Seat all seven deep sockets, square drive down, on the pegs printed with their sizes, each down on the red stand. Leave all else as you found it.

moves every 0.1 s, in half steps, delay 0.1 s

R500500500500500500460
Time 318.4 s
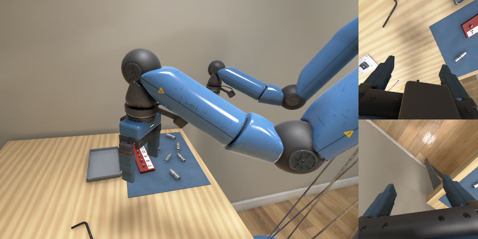C525 R543597465500600500461500408094e612552428 L482579345500600500539500592094e555546325

R498498499500494500460 L492486499502498505500
R495494496499486502460 L478466500504496512500
R492492493499476504500 L464450499504496519500
R488490491500468504460 L453438499505494521500
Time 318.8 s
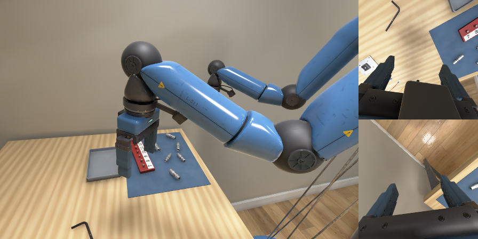C525 R542596464499600500468499405078e612552428 L478575345494600502538501593094e554545325

R483486489500464504460 L449432499507494522500
R480486486499462504471 L449430499507494522500
R476484484499462504500 L453436499505494519500
R475482482500464504500 L462446498504494517500
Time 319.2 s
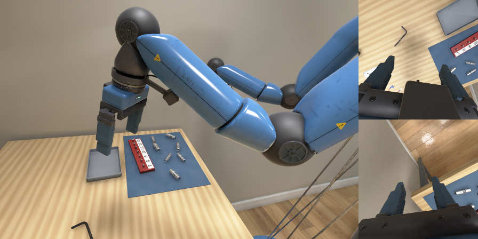C525 R538594462496600498495498400054e611552428 L467560345477597505533502594094e549542325

R471482480500464504500 L477466499503496510500
R469480480499464504500 L489484500
R468478477499464504500 L498496499501500503500
R464478475500464504500
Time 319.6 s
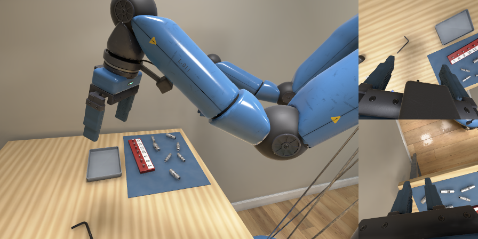C525 R531589457494600497523498403028e607550428 L463553345472596507531503595094e546539325

R463476475500462504500 L501500498500500500500
R461474474499462504500
R461476472499464504500
R460476471499464504500
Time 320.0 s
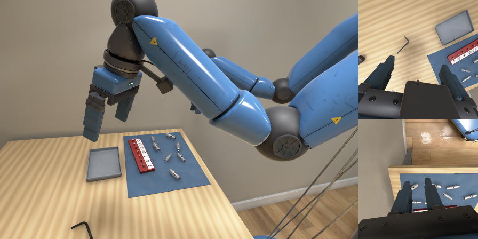C525 R523584451492600494549499413028e601547428 L463554344471596507531503595094e546540325

R460474471499464504500 L502500501
R458472471500464506500
R458474471500464506500
R458474471499462504500
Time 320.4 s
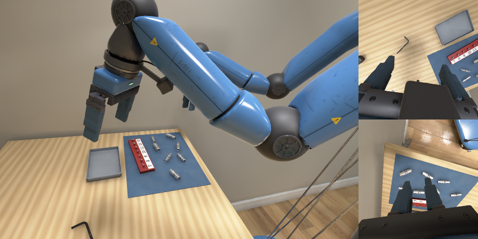C525 R514579445490599492572501430028e594543427 L463554345471596507531503595094e546540325

R459474473499462504500
R460474471500464504500
R460476471500464504500
R459476473498464506500
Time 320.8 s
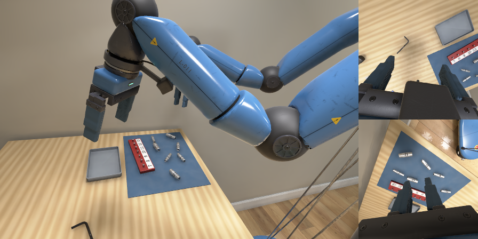C525 R504573439491599489588503453028e586537427 L463554345471596507531503595094e546540325

R463476475498464506500
R464476475500464504500
R464478475500462504500
R466480476499462504500
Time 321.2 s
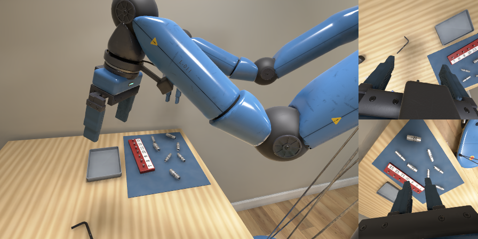C525 R496568433491599486598506480028e578530426 L463554345471596507531503595094e546540325

R469482480499464504500
R471482480500464506500
R475484482500464506500
R477486482499464504500
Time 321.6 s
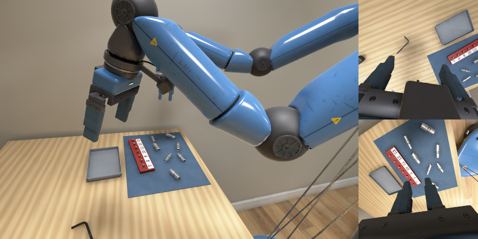C525 R489564429492598483599509508028e572522425 L463554345471596507531503595094e546540325

R480490486499464504500
R485492490500464504500
R488494491500468504500
R490494494499474504500
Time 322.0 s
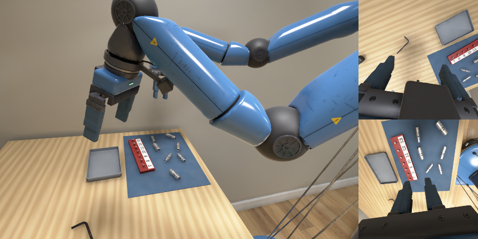C525 R485563426495598480593512535028e567515424 L463554345471596507531503595094e546540325

R495498496499484502500
hold
hold
hold
R500502500 L500502500
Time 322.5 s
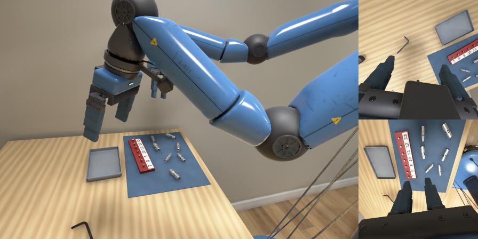C525 R484562425496598480589513544028e565512424 L463554345471596507531503595094e546540325

R500510500e500512500 L500510500e500510500
R500522500e500526500 L500522500e500524500
R500534500500498500500e500536500 L500532500e500534500
R500542500e500540500 L500540500e500540500
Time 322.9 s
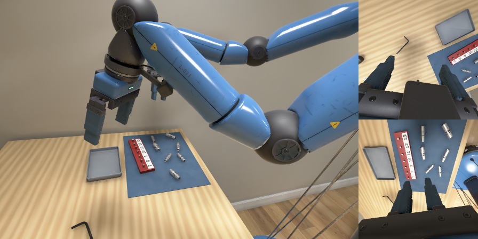C525 R484565425496598480589513544028e565515424 L463556345471596507531503595094e546542325

R500548500500500500500e502544501 L500550500e504544500
R500550500e502544501 L500552500e504544500
R502544501e500542500 L502544501e503542499
R502540501e500542500 L502540501e500540500
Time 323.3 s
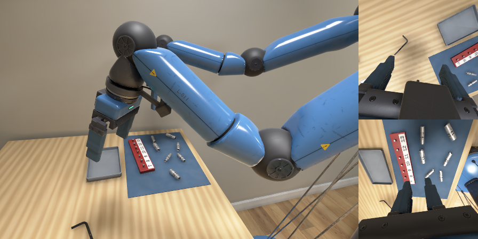C525 R484576425496598480589513544028e565524424 L463567345471596507531503595094e547552325

R500540500e500542500 L500540500e500540500
R500538500e500542500 L500538500e498540499
R500538500e500542500 L500538500e500540500
R501540498e500542500 L501540498e500540500
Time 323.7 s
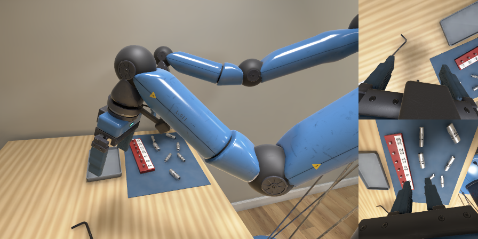C525 R484585425496598480589513544028e565533424 L463576345471596507531503595094e547561325

R501542498e500542500 L503542499e500542500
R500540500e500542500 L502540501e500542500
R500538500e500542500 L500540500e500542500
R500540500e500542500 L500540500e500540500
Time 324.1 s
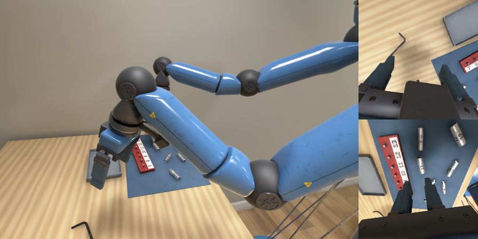C525 R484594425496598480589513544028e565542424 L463585345471596507531503595094e547570325

R500542500e500542500 L500542500e500542500
R502542501e500544500 L500542500e500542500
R502540501e500544500 L500540500e500542500
R500538500e500542500 L500538500e500540500
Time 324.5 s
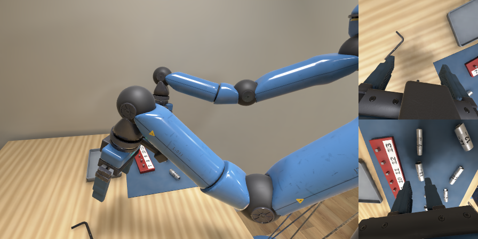C525 R484603425496598480589513544028e565552424 L463595345471596507531503595094e547579325

R500532500e500540500 L502532501e497538501
R500522500e500534500 L503522499e496532500
R500512500e500520500 L501512498e497518501
L500502500
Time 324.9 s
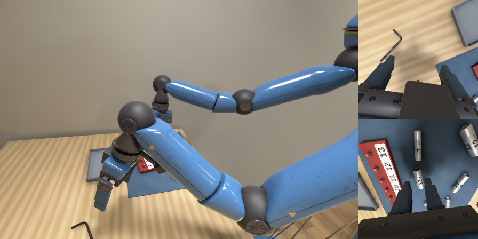C525 R484610425496598480589513544028e565560424 L463602345471596507531503595094e546588325

hold
R503500499
hold
hold
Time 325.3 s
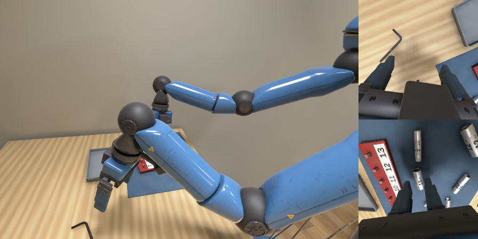C525 R484611425496598480589513544028e565561424 L463602345471596507531503595094e546588325

R498508499496498499500
R499516497489496496500
R501522498488498493500
R502526501491498495500
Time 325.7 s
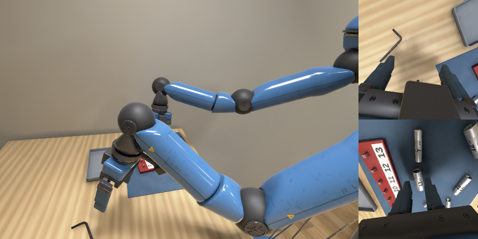C525 R484613425498597476588513545028e564558425 L463602345471596507531503595094e546588325

R502522501494498498500
R501510498
hold
R500498500500500500472
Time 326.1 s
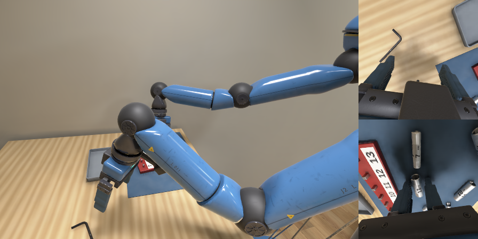C525 R484617425500596471588513545028e562554427 L463602345471596507531503595094e546588325

hold
R500500500
hold
hold
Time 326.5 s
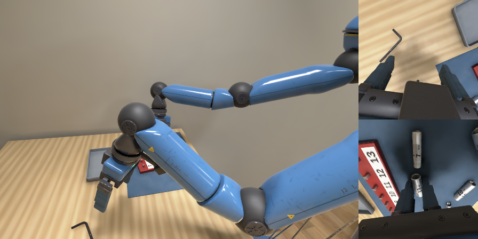C525 R484617425500596471588513545017e562554427 L463602345471596507531503595094e546588325

hold
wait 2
R500500500502500511500
R500500500504500523500
R500498500504500527500
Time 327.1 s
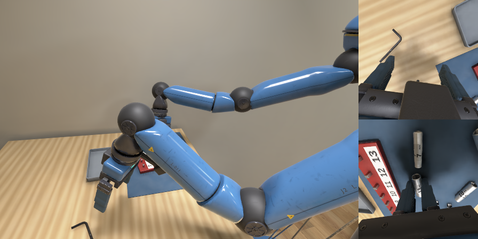C525 R483617425495596472587518546017e564558426 L463602345471596507531503595094e546588325

R500498500507500533500
R500496500508502535500
R500492500513506533500
R498486499518510531500
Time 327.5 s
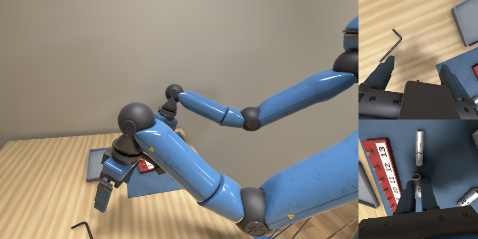C525 R484616425471593478581536546017e576577424 L463602345471596507531503595094e546588325

R496484500519514529500
R496484500519516529500
R496484500519516529500
R495484502520516527500
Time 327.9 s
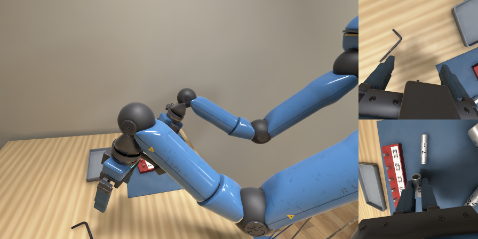C525 R483612425450586495577547544017e586587419 L463602345471596507531503595094e546588325

R495482502520516527500
R493480502521516530500
R490478503521516530500
R490478503521514528500
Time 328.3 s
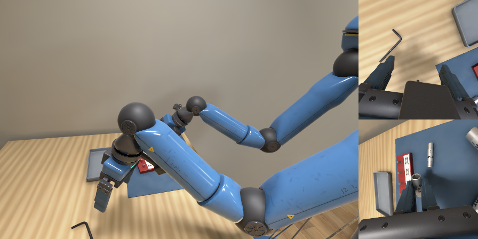C525 R481608425434573515571556542017e594594414 L463602345471596507531503595094e546588325

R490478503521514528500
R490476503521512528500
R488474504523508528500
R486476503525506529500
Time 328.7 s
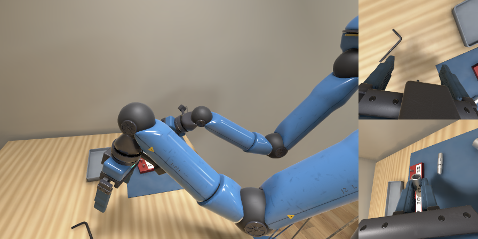C525 R479603426422554532563563546017e600597410 L463602345471596507531503595094e546588325

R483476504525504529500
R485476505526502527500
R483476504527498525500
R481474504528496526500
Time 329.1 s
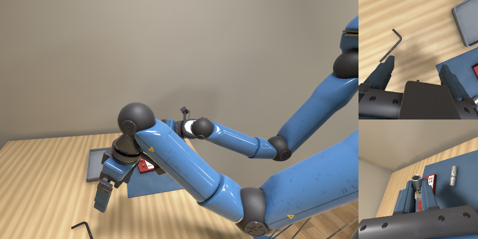C525 R475598427414530542551565557017e603599408 L463602345471596507531503595094e546588325

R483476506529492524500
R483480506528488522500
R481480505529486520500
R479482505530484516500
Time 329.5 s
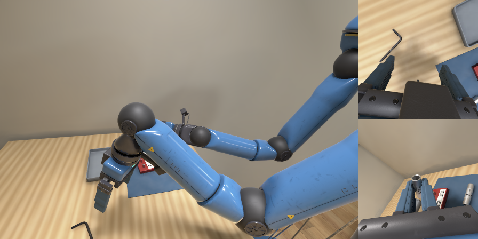C525 R471593428408505540535558574017e604599409 L463602345471596507531503595094e546588325

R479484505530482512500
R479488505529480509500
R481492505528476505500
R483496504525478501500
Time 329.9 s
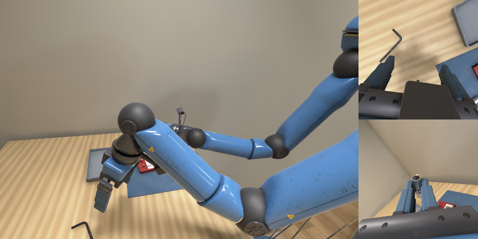C525 R466591429404490525519542589017e603599412 L463602345471596507531503595094e546588325

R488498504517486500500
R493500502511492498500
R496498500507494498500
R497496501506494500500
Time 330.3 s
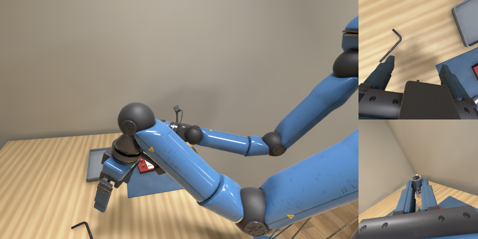C525 R464591430402488514510530595017e601598415 L463602345471596507531503595094e546588325

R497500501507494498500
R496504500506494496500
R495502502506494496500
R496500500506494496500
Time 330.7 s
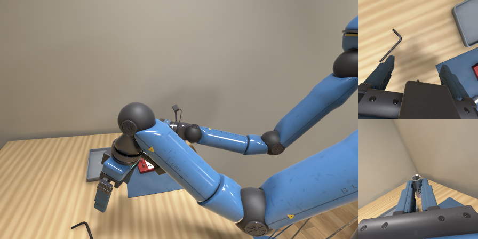C525 R463591430401489509506526597017e601597416 L463602345471596507531503595094e546588325

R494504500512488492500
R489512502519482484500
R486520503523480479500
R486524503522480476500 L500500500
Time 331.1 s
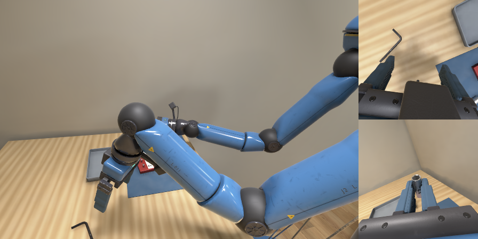C525 R461593430400497498497514599017e599596418 L463602345471596507531503595094e546588325

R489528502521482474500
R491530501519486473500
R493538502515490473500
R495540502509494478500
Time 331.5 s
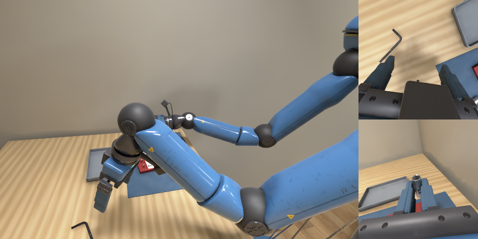C525 R458600431402517486486501599017e594593422 L463602345471596507531503595094e546588325

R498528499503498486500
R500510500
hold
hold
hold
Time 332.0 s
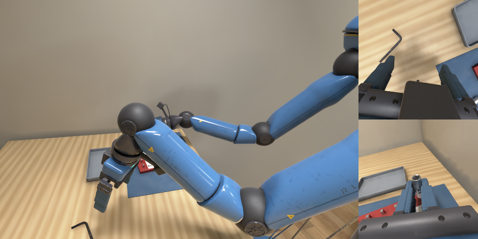C525 R458605431405526485485500599017e592591423 L463602345471596507531503595094e546588325

hold
hold
R498502499499500502500
R498504499500500504500
R498502499
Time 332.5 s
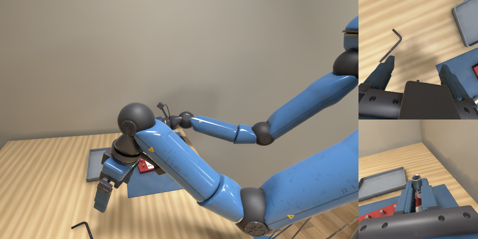C525 R457605431404525485485500599017e592591423 L463602345471596507531503595094e546588325

R500502500
R500502500
R500504500
R500506500
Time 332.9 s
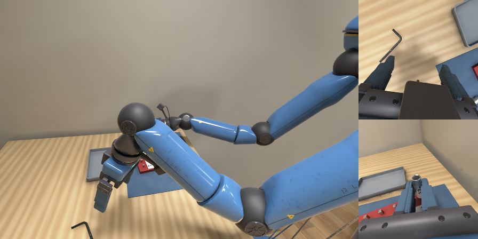C525 R457606431404524485485500599017e592591423 L463602345471596507531503595094e546588325

R502508501
R502508501
R501508498
hold
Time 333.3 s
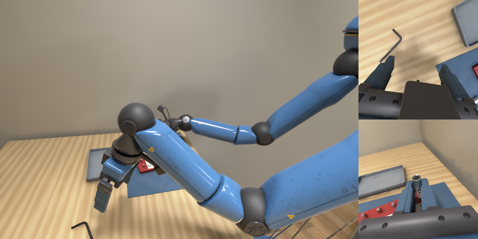C525 R457608431404524485485500599017e592591423 L463602345471596507531503595094e546588325

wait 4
R500500500
R500504500
R500506500
R500508500500500500510
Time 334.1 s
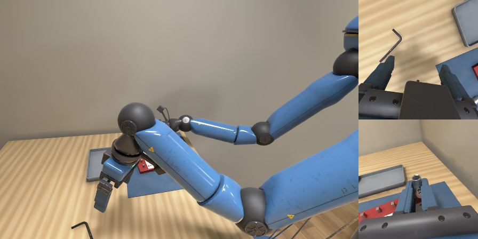C525 R457608431404524485485500599017e591591423 L463602345471596507531503595094e546588325

R501504498500500500504
hold
hold
R500500500
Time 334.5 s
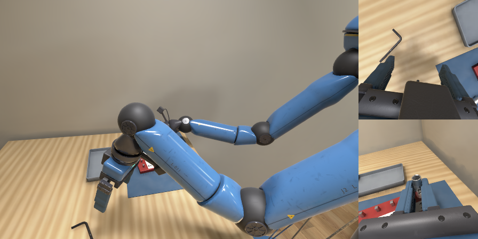C525 R457609431404524485485500599024e591591423 L463602345471596507531503595094e546588325

hold
hold
hold
hold
R508480501501502509500
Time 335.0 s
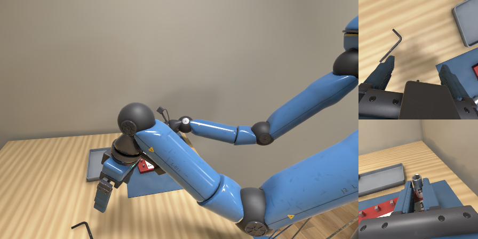C525 R457609431404524485485500599021e591591423 L463602345471596507531503595094e546588325

R516462504501506520500
R521460506501514526500
R523464507499520530512
R525470508498524527500
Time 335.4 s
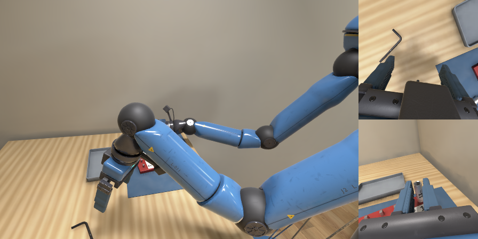C525 R460602432401510493492497600021e596594421 L463602345471596507531503595094e546588325

R525474508499526525500
R521482508500520517500
R514490508499514508500
R509490504497510507500
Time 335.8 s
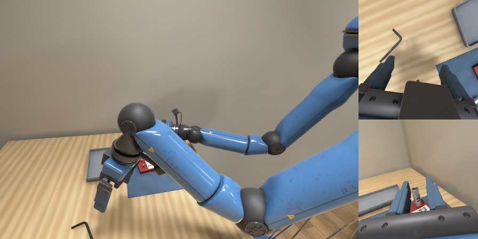C525 R465598434401495509509498600033e602598417 L463602345471596507531503595094e546588325

R510492502498510506500
R509496504499510504500
R509496504499510502500
R511494504499512502500
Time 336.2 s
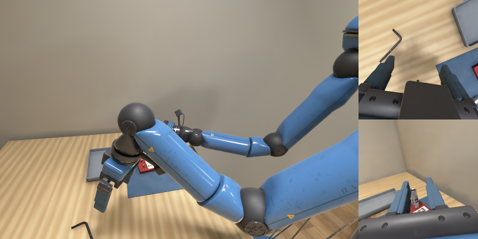C525 R467597435402491516516500599033e604599416 L463602345471596507531503595094e546588325

R521492508495520502500
R531492514493530502500
R537496516492536499500
R536500518490536494500
